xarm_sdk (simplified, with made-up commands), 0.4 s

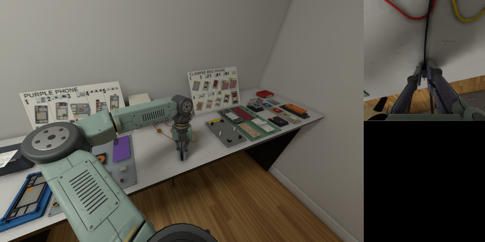R 612 3 842, -21 -1 -98, 6 -100 -1, 11. Base. Camera 243 0 1320, 80 0 -61, 1 -100 0
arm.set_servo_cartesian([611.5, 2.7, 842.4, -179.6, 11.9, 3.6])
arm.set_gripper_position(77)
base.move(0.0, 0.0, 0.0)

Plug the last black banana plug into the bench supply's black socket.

arm.set_servo_cartesian([618.9, 13.4, 888.5, -181.6, 6.9, -15.3])
arm.set_gripper_position(1)
base.move(-0.1, 0.0, 0.0)
